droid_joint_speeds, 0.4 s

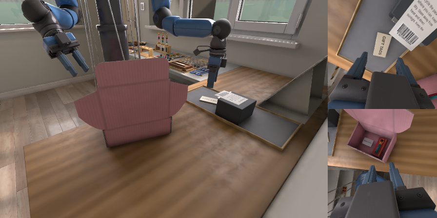R joints 10 -25 124 31 -76 -45, 380 -157 979, 46 42 -78, 57 -81 -10, 34. L joints 28 1 90 0 -92 18, 398 387 869, 0 0 -100, 72 -69 0, 72. Torso joints 820. Base. Camera 995 -58 1158, -80 28 -53, 33 95 0

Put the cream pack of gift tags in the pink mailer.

[0.00, 0.00, 0.00, 0.00, 0.00, 0.00, 0.64, 0.05, 0.01, -0.01, 0.02, 0.00, -0.03, 0.23, 0.000, 0.000, 0.000, 0.000]
